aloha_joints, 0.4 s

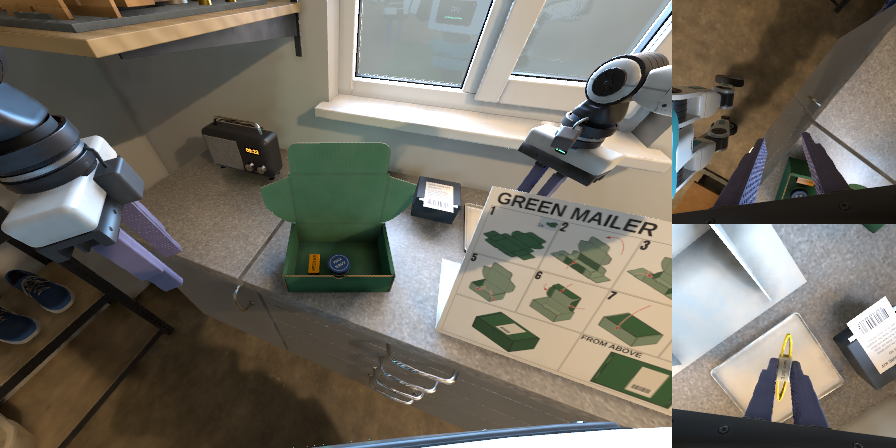R joints 116 62 -120 80 102 -85 83, 498 -451 140, 1 0 -100, 93 36 1, 18. L joints 111 60 -89 125 108 -94 -3, 358 219 215, 5 -7 -100, 94 34 3, 50. Torso joints 403. Base. Head -5 47. Camera 149 -7 502, 68 -6 -73, -8 -100 0
[1.932, 1.052, -1.559, 2.187, 1.887, -1.645, -0.059, 0.39, 2.019, 1.081, -2.091, 1.401, 1.786, -1.479, 1.457, 0.14, 0.403, 0.000, 0.000, 0.000, -0.082, 0.820]

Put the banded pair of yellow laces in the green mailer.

[1.931, 1.052, -1.559, 2.187, 1.887, -1.645, -0.059, 0.39, 2.102, 0.959, -2.002, 1.501, 1.858, -1.600, 1.388, 0.07, 0.403, 0.000, 0.000, 0.000, -0.082, 0.819]
